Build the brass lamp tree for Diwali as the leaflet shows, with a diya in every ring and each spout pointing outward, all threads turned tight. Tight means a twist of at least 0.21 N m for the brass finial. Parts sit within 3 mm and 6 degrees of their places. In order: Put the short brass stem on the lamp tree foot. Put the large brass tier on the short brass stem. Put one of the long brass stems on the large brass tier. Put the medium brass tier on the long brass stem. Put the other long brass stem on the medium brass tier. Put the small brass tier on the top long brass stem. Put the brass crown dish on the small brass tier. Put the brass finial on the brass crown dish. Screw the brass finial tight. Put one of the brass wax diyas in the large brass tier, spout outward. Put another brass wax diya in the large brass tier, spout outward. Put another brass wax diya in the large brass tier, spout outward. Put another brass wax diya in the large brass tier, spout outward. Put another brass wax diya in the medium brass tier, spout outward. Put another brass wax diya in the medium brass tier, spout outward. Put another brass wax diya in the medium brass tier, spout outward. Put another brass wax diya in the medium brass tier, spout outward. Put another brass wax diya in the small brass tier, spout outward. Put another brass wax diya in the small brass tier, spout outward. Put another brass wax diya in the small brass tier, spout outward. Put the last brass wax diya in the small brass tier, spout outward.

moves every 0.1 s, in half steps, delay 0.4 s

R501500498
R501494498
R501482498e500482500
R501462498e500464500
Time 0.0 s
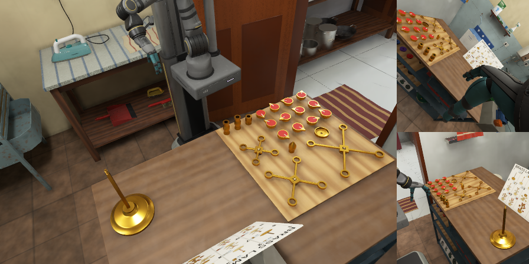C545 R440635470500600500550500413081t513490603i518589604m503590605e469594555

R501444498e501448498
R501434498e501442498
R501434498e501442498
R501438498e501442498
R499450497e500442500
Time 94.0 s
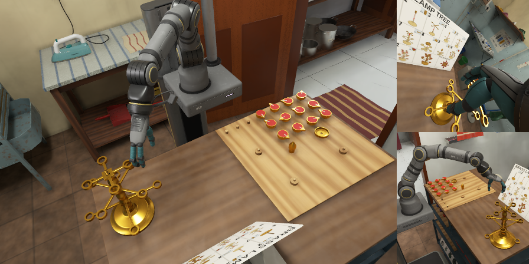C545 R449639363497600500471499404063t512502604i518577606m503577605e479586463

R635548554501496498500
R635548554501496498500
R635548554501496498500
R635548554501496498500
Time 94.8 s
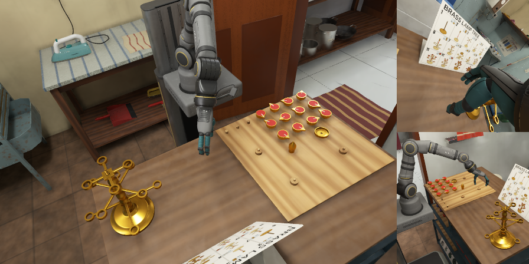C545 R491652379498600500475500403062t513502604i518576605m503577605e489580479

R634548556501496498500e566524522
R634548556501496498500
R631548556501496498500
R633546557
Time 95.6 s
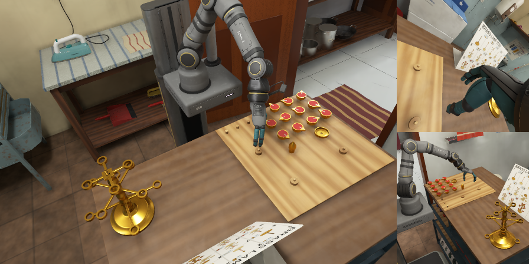C545 R533667396499600500478500402062t513502604i518576605m503577605e506585486

R630548563498496499500
R629546564
R628546566
R627546568501498498500
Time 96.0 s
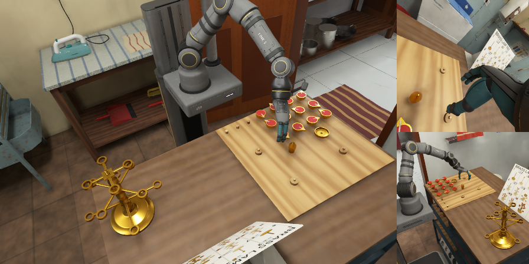C545 R553675405499600500480500402062t513502604i518576605m503577605e516592489

R625548567
R618548563501498498500
R598550551
R570550538501498498500
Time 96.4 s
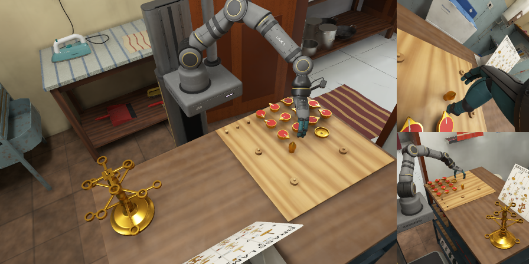C545 R573682415499600500481500402062t513502604i518576605m503577605e526601491

R542538524
hold
R507508504
hold
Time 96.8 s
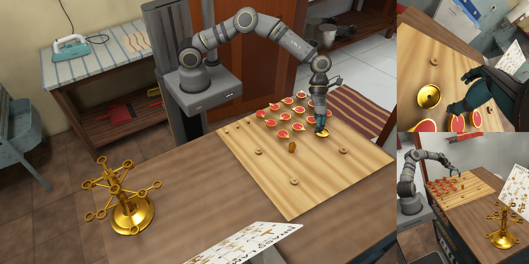C545 R592689425499600500482500402062t513502604i518576605m503577605e534614492

hold
hold
hold
hold
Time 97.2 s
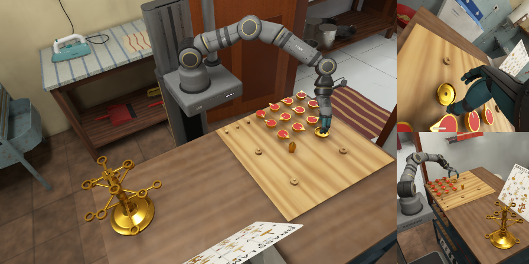C545 R598694428499600500483500402062t513502604i518576605m503577605e536620491

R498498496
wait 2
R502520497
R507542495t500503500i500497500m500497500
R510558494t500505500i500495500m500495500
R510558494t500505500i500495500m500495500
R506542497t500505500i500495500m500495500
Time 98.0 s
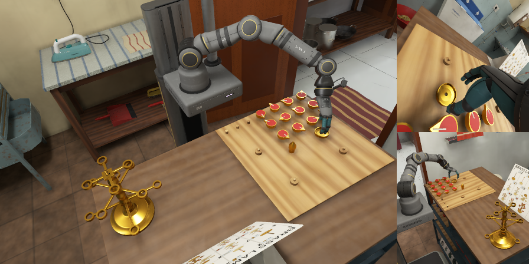C545 R598694427500600500483500402062t513502604i518576605m503577605e536620491

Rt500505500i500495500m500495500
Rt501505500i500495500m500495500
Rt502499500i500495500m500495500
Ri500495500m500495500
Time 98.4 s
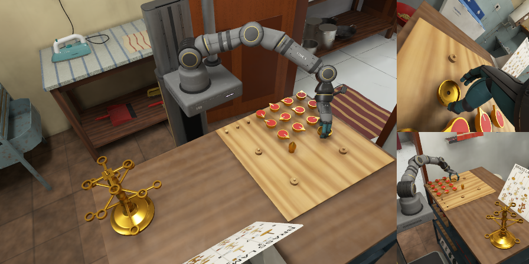C545 R599701427500600500482500402054t513506604i518572605m503573605e538625490

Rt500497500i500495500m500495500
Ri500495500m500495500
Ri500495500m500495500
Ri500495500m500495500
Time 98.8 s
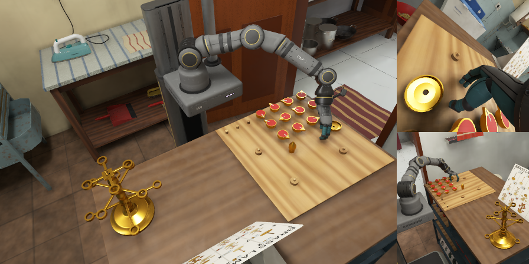C545 R600704427500600500483500402044t513509604i518565605m503566605e538628489

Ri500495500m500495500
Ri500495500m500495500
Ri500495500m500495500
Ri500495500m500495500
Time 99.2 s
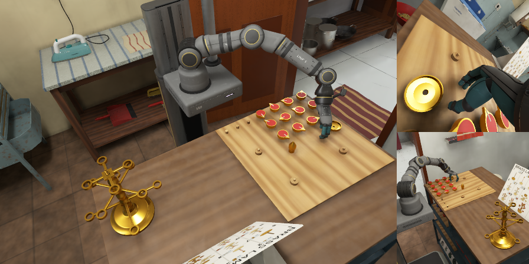C545 R600704427500600500483500402041t513507604i518560605m503561605e538628489

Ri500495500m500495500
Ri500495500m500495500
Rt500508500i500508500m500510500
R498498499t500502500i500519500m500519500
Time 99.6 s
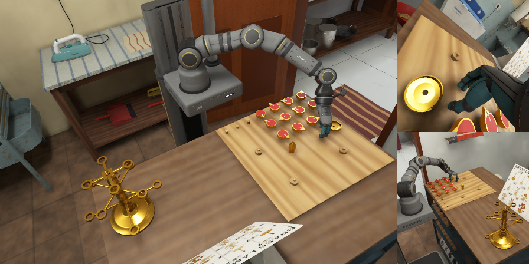C545 R600704427500600500483500402035t513507604i518554605m503554605e538628489

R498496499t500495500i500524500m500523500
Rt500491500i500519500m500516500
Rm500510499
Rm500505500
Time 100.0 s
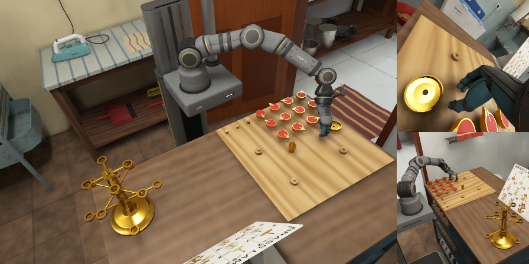C545 R600704427500600500483500402032t513510604i518554606m503555605e538628489

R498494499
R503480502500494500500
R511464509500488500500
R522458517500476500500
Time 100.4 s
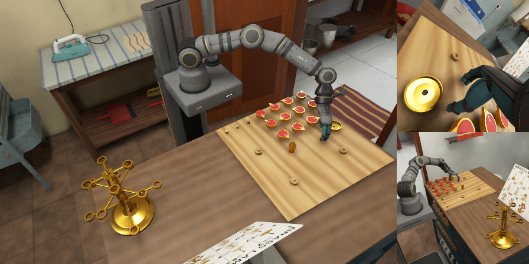C545 R600704427500600500483500402060t513503604i518576606m503575605e538627489

R532460525500466500500
R539468529500458500500
R540476530500456500500
R538490526500462500500
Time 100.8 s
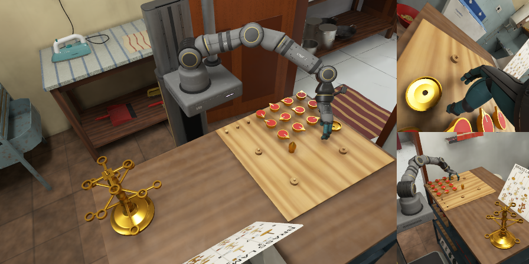C545 R600702427500600500485500401062t513502604i518576606m503577606e538626489

R528504520500470500500
R516510512
hold
hold
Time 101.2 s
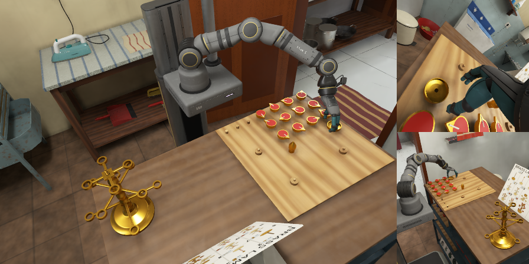C545 R606696432500600500507500400062t513502604i518576606m503577606e537622491

R500500500
R498500499501500498500
hold
R498498499
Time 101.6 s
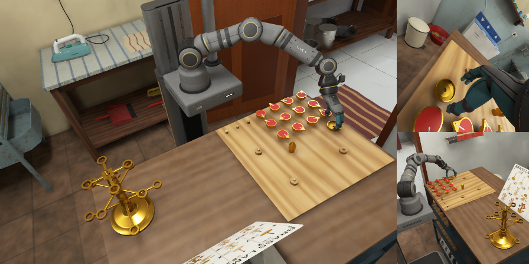C545 R609697434499600500517500401062t513502604i518576606m503577606e537622492

hold
R503500499
R515512502
R528526504t500504500i500499500m500497500
R529536505t500506500i500497500m500495500
R523538504
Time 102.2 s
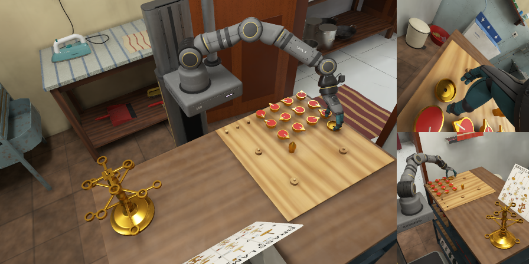C545 R609697434500600500517500401062t513502604i518576606m503577606e537621492

R514528503t500505500i500497500m500495500
Rt500505500i500497500m500495500
Rt500499500m500495500
Rt500499500i500497500m501500500
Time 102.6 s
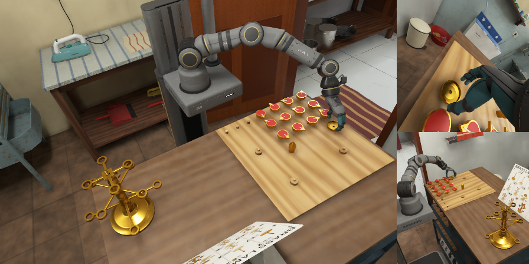C545 R613700434500600500517500401058t513505604i518575606m503575606e538627490

Ri500497500
Ri500497500
Ri500501500
Rt500506500i500499499m500498499
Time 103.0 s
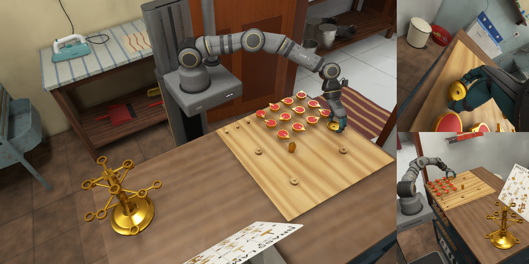C545 R615704435500600500517500401051t513507604i518571606m503570606e539631489

Rt501511499i500495499m500496499
Rt501515499i500492499m500495499
hold
Rt500514498i500491499m500493499
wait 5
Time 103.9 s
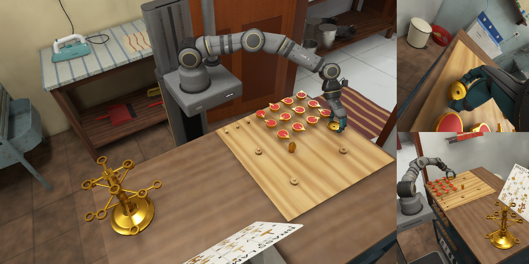C545 R615704435500600500517500401048t513510604i518569605m504570605e539631489

R499496497
R499492497
R499484497
R495476497
R478466483
R455460465500502500500
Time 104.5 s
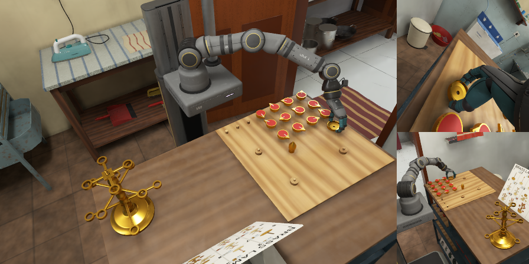C545 R615704435500600500517500401048t513509604i518569605m504570605e539631489

R426460440500504500500
R404462422500506500500
R389464412500508500500
R381464409500508500500
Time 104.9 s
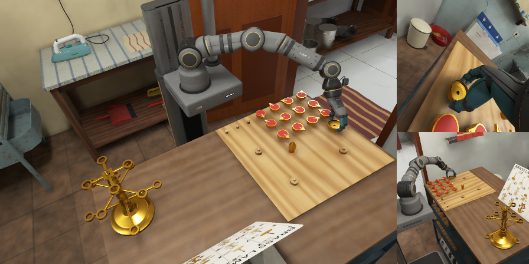C545 R614702435500600500517500401048t513509604i518569605m504570605e538629489

R378462412500508500500
R373460416499510502500
R370458421501510503500
R369456427501512503500
